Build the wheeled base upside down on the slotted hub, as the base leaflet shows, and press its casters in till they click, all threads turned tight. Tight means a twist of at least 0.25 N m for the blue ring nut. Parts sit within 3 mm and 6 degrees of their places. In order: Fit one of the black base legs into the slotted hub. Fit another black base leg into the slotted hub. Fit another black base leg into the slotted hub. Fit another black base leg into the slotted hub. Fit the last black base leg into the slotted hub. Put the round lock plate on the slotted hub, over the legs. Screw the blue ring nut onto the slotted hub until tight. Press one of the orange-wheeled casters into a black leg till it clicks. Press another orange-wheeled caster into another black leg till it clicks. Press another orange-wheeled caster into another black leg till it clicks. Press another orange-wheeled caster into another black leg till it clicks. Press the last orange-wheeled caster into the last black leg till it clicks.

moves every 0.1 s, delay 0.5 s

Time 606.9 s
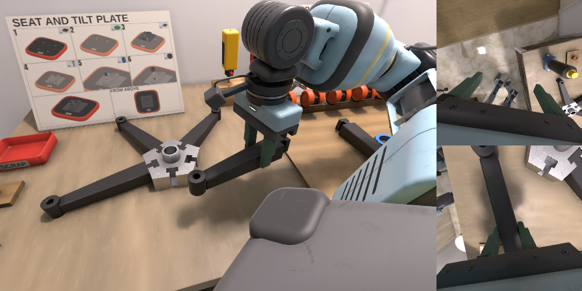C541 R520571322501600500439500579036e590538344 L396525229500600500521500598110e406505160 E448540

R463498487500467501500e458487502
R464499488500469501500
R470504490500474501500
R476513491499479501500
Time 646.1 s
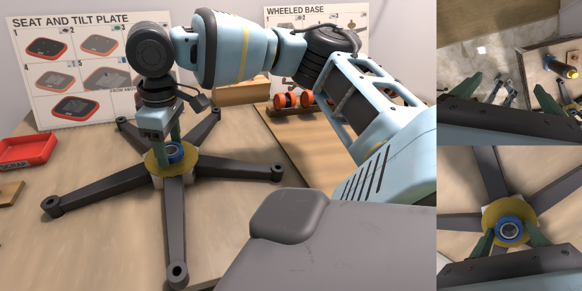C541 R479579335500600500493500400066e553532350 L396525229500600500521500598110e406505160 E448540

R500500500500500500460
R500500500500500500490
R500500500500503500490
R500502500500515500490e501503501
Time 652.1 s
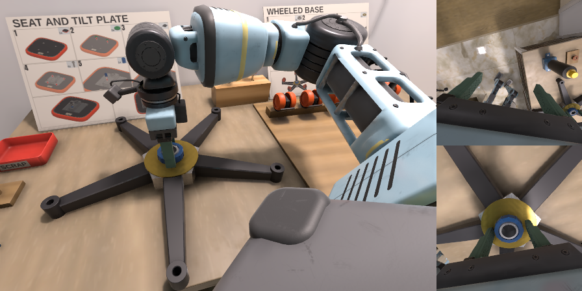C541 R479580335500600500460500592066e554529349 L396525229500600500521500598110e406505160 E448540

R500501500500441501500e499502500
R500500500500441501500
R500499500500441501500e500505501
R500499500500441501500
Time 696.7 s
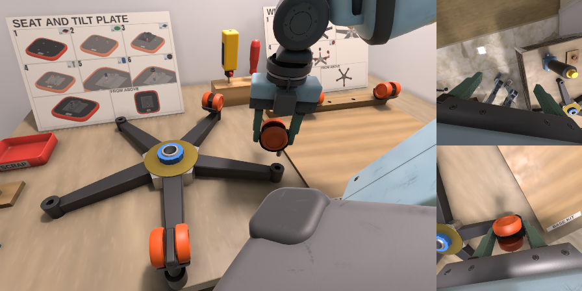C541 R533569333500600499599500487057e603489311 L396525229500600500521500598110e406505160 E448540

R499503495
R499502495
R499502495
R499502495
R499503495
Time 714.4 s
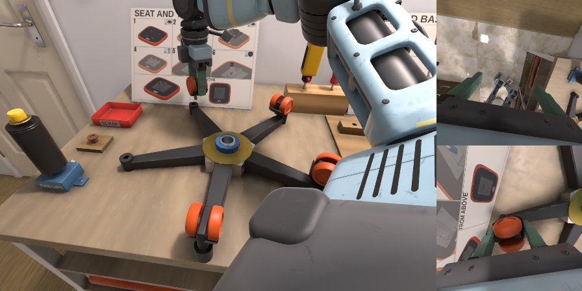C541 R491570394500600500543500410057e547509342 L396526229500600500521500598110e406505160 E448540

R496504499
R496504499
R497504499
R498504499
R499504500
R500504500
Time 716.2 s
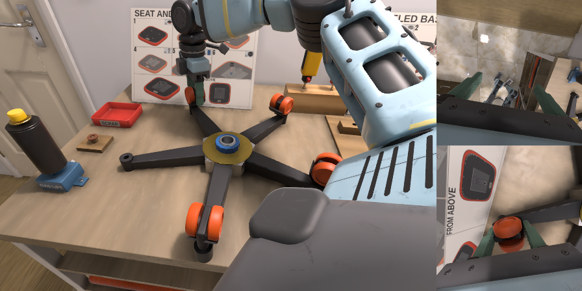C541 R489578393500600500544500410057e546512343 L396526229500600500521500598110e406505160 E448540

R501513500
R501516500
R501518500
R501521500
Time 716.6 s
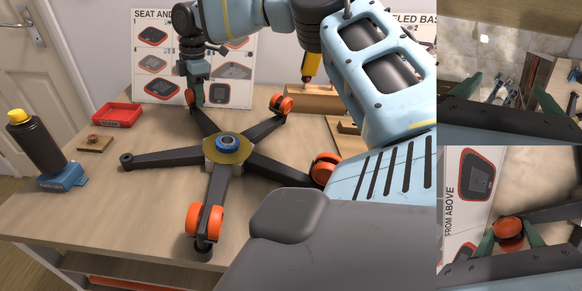C541 R488579394499600501543501410057e546512344 L396526229500600500521500598110e406505160 E448540

R501523500
R499502503500500500500
R499502501498500499500
R499502501
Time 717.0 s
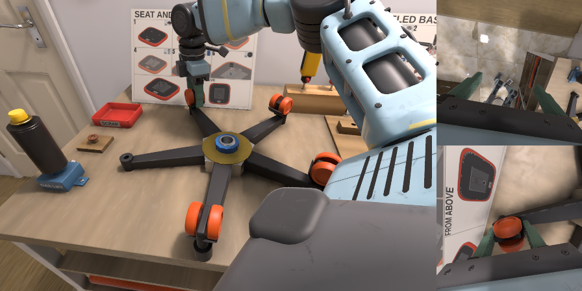C541 R488579394499600502543503410057e546512344 L396526229500600500521500598110e406506161 E448540

hold
L500500500
hold
hold
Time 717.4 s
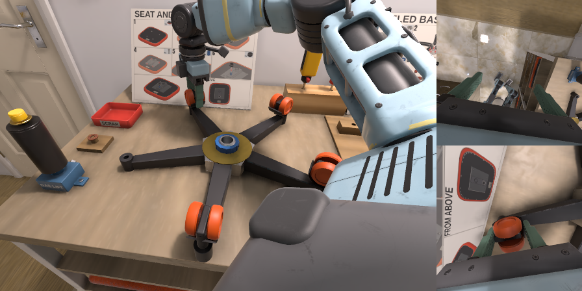C541 R488579394500600501543501410057e546512343 L396526229500600500521500598110e406505160 E448540

R501500499
R501499499498500499500
R501498499
hold
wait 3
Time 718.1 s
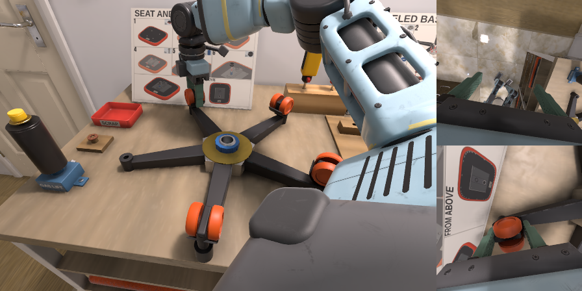C541 R488579394500600501543501410057e546512344 L396526229500600500521500598110e406505160 E448540

R500498499499500500519
hold
hold
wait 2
Re496497499
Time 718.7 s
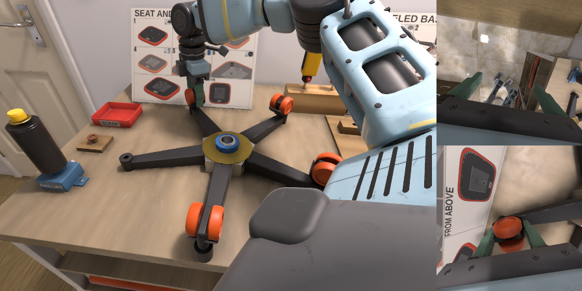C541 R488579394499600501543501410064e546512343 L396526229500600500521500598110e406505160 E448540

hold
Re494492496
R500494500
R500483500
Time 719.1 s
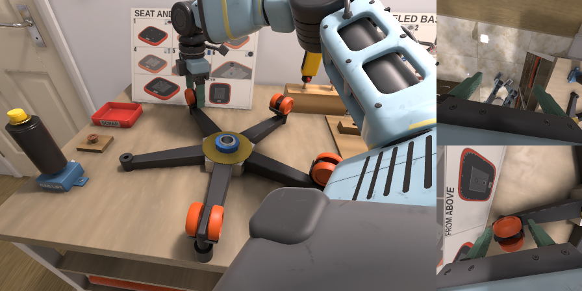C541 R488578393500600500543500410076e546512343 L396526229500600500521500598110e406505160 E448540

R504471497
R511460492500501500500
R525462485500504500500
R541476476501507499500
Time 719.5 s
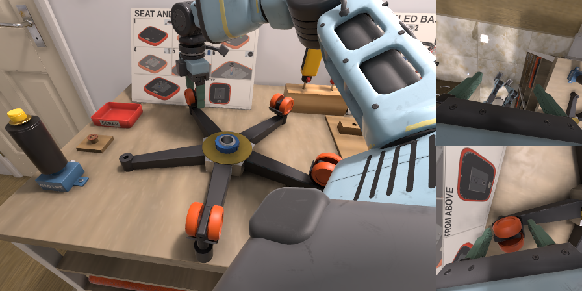C541 R489577393500600500543500410076e544509342 L396526229500600500521500598110e406505160 E448540

R552491471501509499500
R558498470501509500500
R556500473501508500500
R552501477500508500500
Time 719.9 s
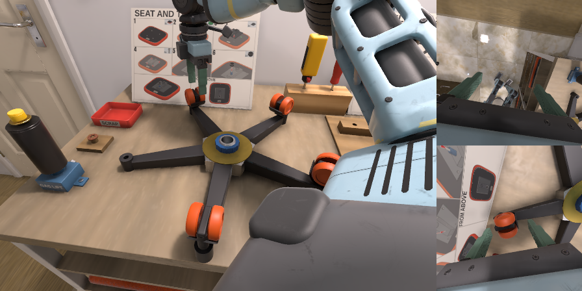C541 R494563390499600500541501409076e552502339 L396526229500600500521500598110e406505160 E448540

R548501480500507500500
R546501483500506499500
R543500486500506499500e538508480
R542501486500506499500e532494472
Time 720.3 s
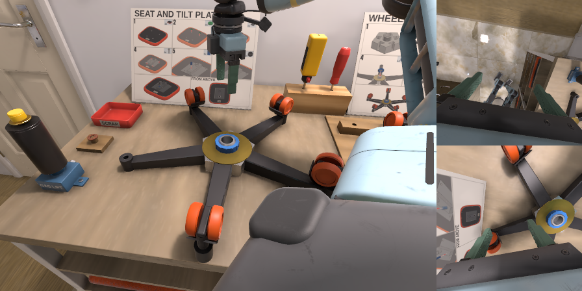C541 R516561378499600503529503404076e581500334 L396526229500600500521500598110e406505160 E448540

R546500486501507499500e532491466
R550500486501507500500e533494463
R555500487500507500500e532493458
R561500488500508499500
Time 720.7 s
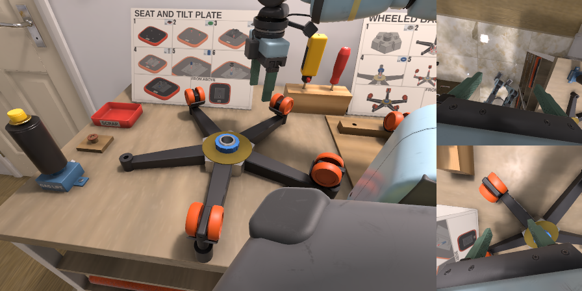C541 R535561370499600503521503402076e601507328 L396526229500600500521500598110e406505160 E448540

R564500488501508499500
R565500490501508500500
R565500492501508500500e524511460
R567500494501509499500e526525467
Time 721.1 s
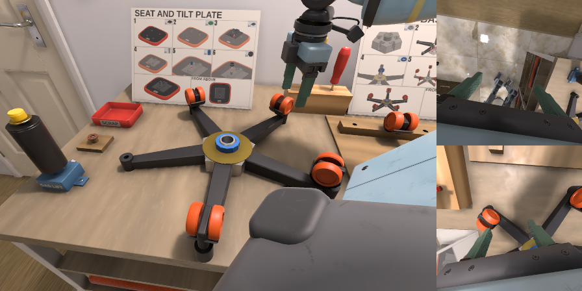C541 R555561364499600505511505401076e615503312 L396526229500600500521500598110e406505160 E448540

R565500497501508499500e521526473
R561501499500507499500e512516478
R556502500500507499500e510517484
R545505502501506499500e509519491
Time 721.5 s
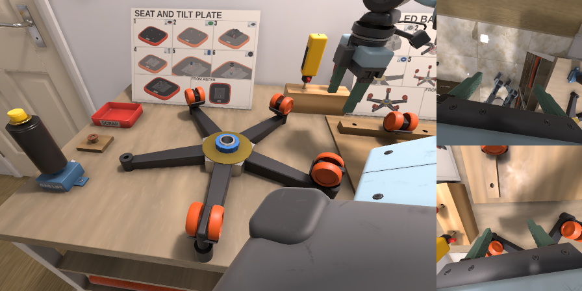C541 R583562360499600506499506400076e627504292 L396526229500600500521500598110e406505160 E448540

R535508503501505499500
R523509502
R513507501
R505503501500501500500
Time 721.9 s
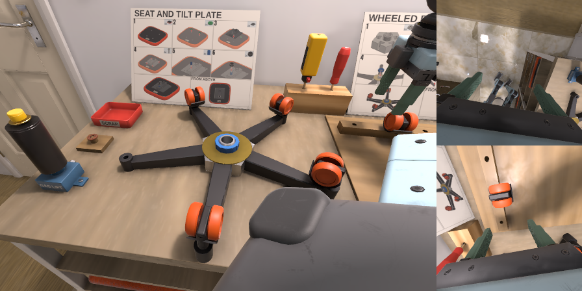C541 R609562359500600507488507401076e634513282 L396526229500600500521500598110e406505160 E448540

hold
hold
R498508500500499499500
R497517499
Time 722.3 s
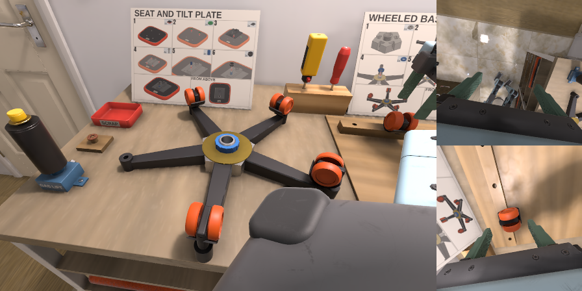C541 R620566360501600508484508402076e636517280 L396526229500600500521500598110e406505160 E448540

R497524500
R499526502
R500523502
R500517501
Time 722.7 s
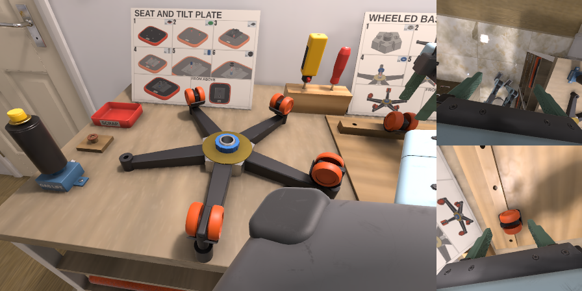C541 R620567360501600507483508402076e636518280 L396526229500600500521500598110e406505160 E448540

R501509500
hold
hold
R500500500
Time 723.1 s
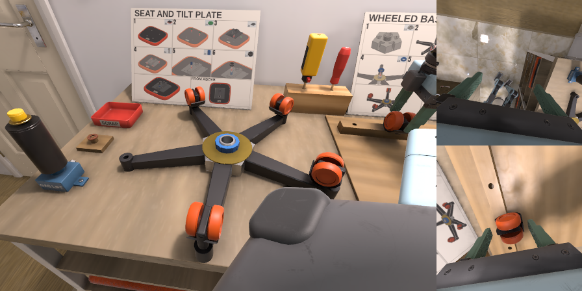C541 R619577360502600507484508402076e636520281 L396526229500600500521500598110e406505160 E448540

R500500500500500500460
R500500500500500500460
R500500500500500500460
R500500500500500500460
R500498500500500500490
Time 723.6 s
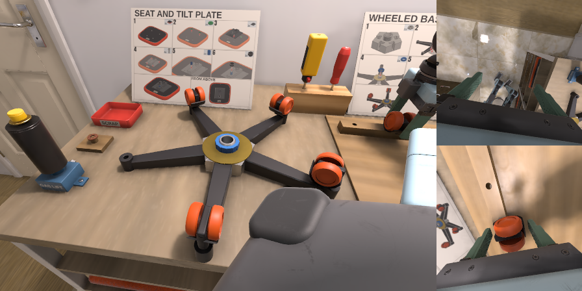C541 R620579361501600507484508402076e637521281 L396526229500600500521500598110e406505160 E448540

R500489500500500500490e500500500
R499478500500499500490e499496500
R492465499500497500500e497491501
R481458498500494500500e496487503
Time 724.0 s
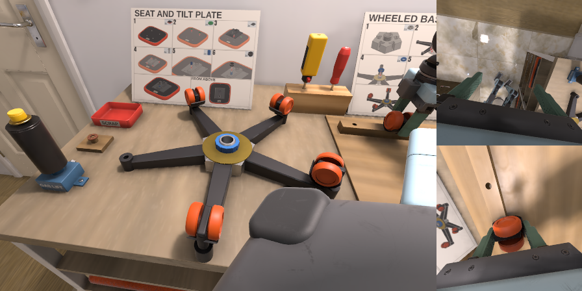C541 R620579360501600507484508402057e637521281 L396526229500600500521500598110e406505160 E448540

R462468496500488500500e496491507
R446485495499482500500
R437495494499480500500
R436499494499480500500
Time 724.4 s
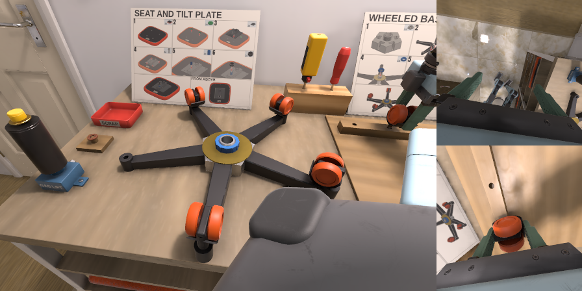C541 R618571360501600507486507401057e636519281 L396526229500600500521500598110e406505160 E448540

R436501494499479500500e492503531
R436501494499478500500e489506537
R436500494499479500500e485507542
R436500493499479500500e480508546
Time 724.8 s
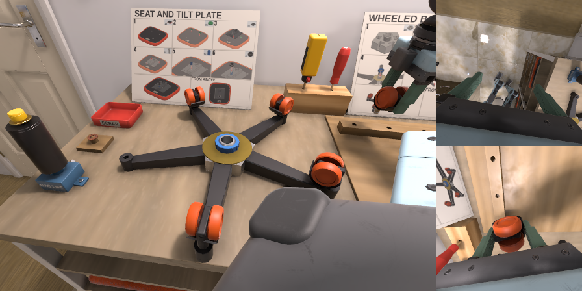C541 R598562358500600507508507401057e634516286 L396526229500600500521500598110e406505160 E448540

R436501493499479500500e475514551
R438501494499480500500e469522555
R446500495499483500500e467527551
R455500495499485500500
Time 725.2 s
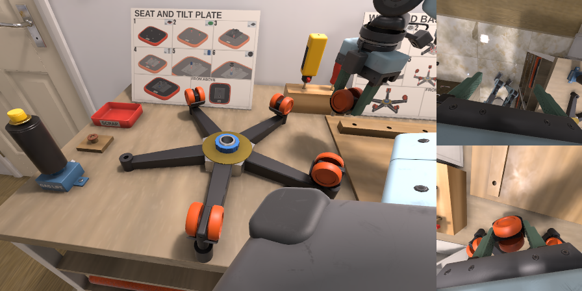C541 R570562355499600505539505408057e629517301 L396526229500600500521500598110e406505160 E448540

R461501496499487500500
R471501497499490500500
R483500499500494500500
R489500499500496500500
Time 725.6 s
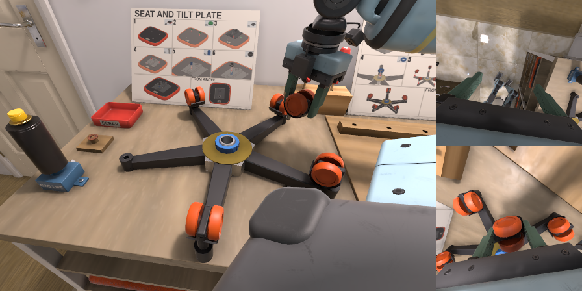C541 R544562352498600504564504423057e616526324 L396526229500600500521500598110e406505160 E448540

R489500498500497500500e489506507 Le500501500
R489500499499496500500e491500506
R488499499500496501500e490500506
R488500498500496500500e490500506
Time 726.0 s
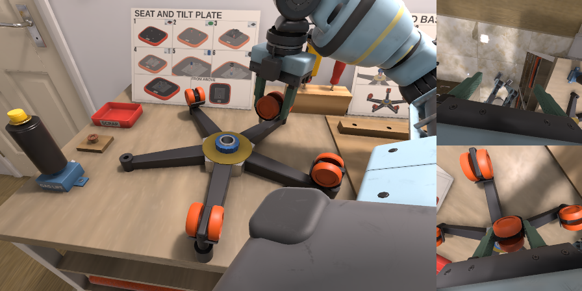C541 R532562351498600503575503433057e602541337 L396526229500600500521500598110e406505160 E448540

R488501498500496500500e490501506
R489500499500497500500e490500506
R489500499500497500500e488501506
R489499499500496500500e490500505
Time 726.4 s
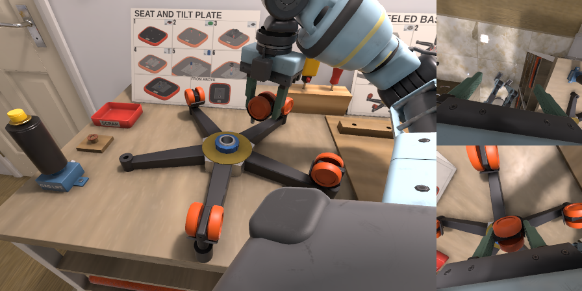C541 R527562350497600502578503438057e597543341 L396526229500600500521500598110e406506160 E448540

R475500498499492500500e478499510
R454500496499485500500e457498516
R440501494500480500500e444496517
R435503493500479500500e441489513
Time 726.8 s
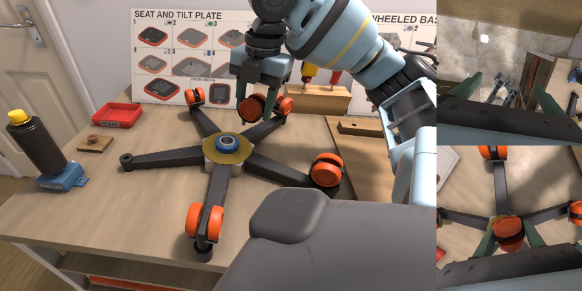C541 R522562349498600502581503442057e592543343 L396526229500600500521500598110e406506160 E448540

R436505493500479500500e446480507 Le500500501
R437507493499479500500e449473503
R440508494500480500500e450480499
R442509495500482500500e449490496
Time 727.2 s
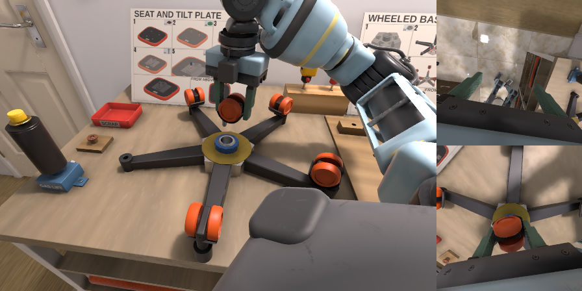C541 R505563348498600501591502459057e576542348 L396526229500600500521500598110e406506160 E448540

R449509495500484501500
R459508496500486501500
R470507497500490500500
R480505498500493500500
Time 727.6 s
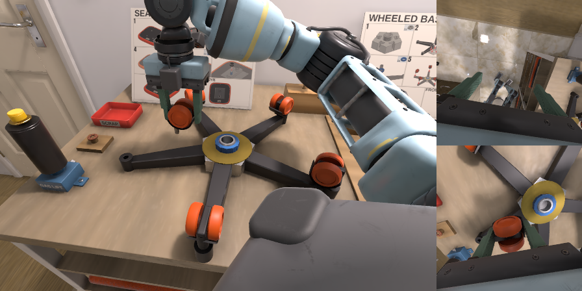C541 R478565345500600500599500488057e553533350 L396526229500600500521500598110e406505160 E448540

R489503499
hold
R499500500
R500500500
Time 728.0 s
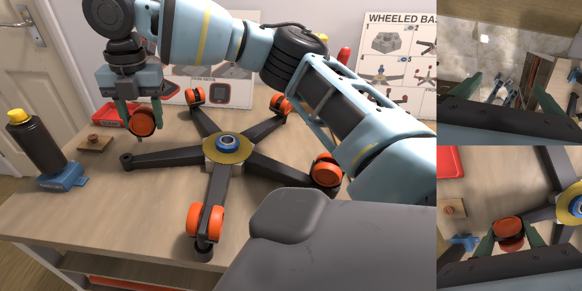C541 R460569343500600500600500509057e535533347 L396526229500600500521500598110e406505160 E448540

hold
hold
hold
R500500497500499500500
R499501495
